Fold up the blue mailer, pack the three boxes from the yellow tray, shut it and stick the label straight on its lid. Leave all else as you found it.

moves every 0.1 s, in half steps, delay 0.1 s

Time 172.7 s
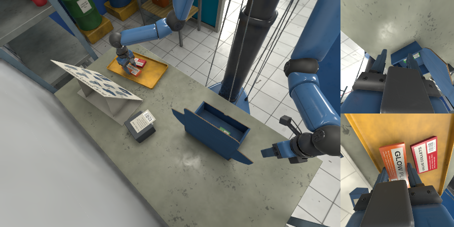C563 R412696428500600500561500579052e491632441 L574666284481598508403483483056e604632353

R538418464500484500500
R559448444500476500500
R574478431499470498500
R579494425499468498500
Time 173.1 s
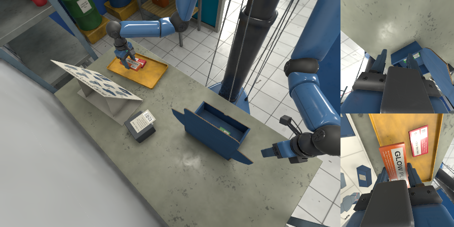C563 R420679421499600500552501585052e496634440 L574666284481598508403483483056e604632353

R579498425500468500500
R579500425500468500500
R578500426499470498500
R579500425499468498500
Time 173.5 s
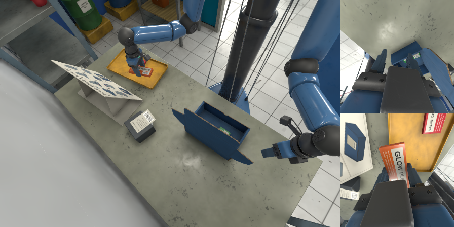C563 R437678404499600500530500595052e507636439 L574666284481598508403483483056e604632353

R579500425499468498500
R579500425500468500500
R579500425500468500500
R579500425499468498500
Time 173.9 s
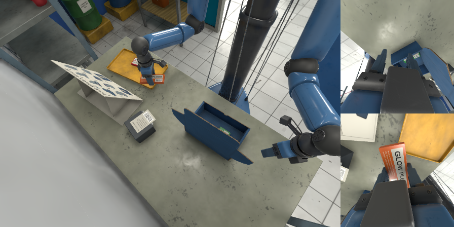C563 R454678388499600500506500600052e514637438 L574666284481598508403483483056e604632353

R579500425499468498500
R579498425499468498500
R578498423499468498500
R578498423499468498500
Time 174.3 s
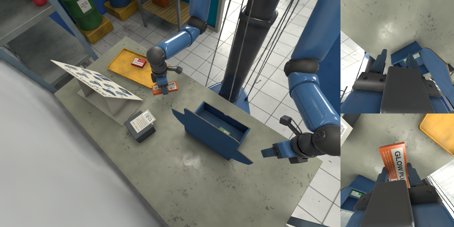C563 R471678372500600500482500598052e516637436 L574666284481598508403483483056e604632353

R579500425499468498500
R578500423500470500500
R580498422500470500500
R580498422499468498500
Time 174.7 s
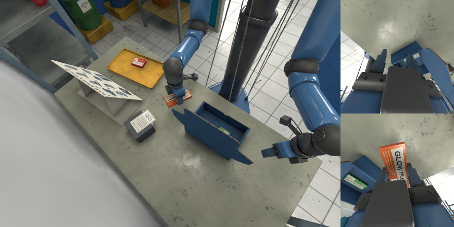C563 R488679355500600500459500591052e516636428 L574666284481598508403483483056e604632353

R579498425499468498500
R579498425499468498500
R578498426499468498500
R574498428497470500500
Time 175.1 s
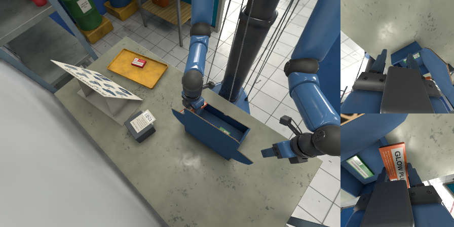C563 R506678338500600500438500578052e519633416 L574666284481598508403483483056e604632353

R567502436497472500500
R548518454500480500500
R528538473500490500500
R510566490499496498500
